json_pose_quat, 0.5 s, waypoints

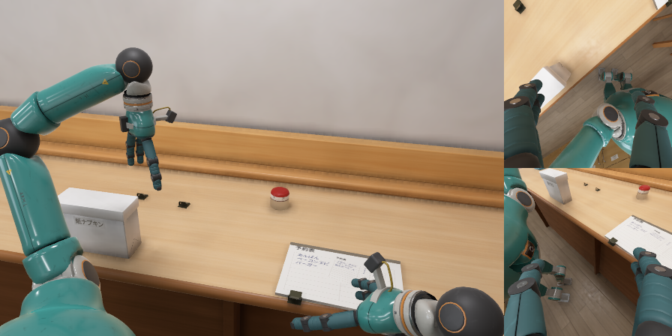R 449 -137 185, -8 82 -56, 100 6 -5, 126, tips 0 -75 146, 12 74 147, -12 74 147. L 294 326 282, 0 0 -100, 0 -100 0, 126, tips 0 75 145, 12 -74 147, -12 -74 147. Camera 59 -474 671, 50 76 -43, 84 -54 2
{"right": {"position": [0.449, -0.137, 0.185], "rotation": [0.354, -0.613, -0.637, -0.304], "gripper": 0.126, "thumb": [0.000, -0.075, 0.146], "index": [0.012, 0.074, 0.147], "middle": [-0.012, 0.074, 0.147]}, "left": {"position": [0.294, 0.326, 0.282], "rotation": [0.000, 1.000, 0.000, 0.001], "gripper": 0.126, "thumb": [0.000, 0.075, 0.145], "index": [0.012, -0.074, 0.147], "middle": [-0.012, -0.074, 0.147]}}

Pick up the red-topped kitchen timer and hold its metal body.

{"right": {"position": [0.447, -0.137, 0.206], "rotation": [0.350, -0.612, -0.639, -0.307]}, "left": {"position": [0.292, 0.326, 0.302], "rotation": [0.001, 1.000, 0.000, 0.007]}}
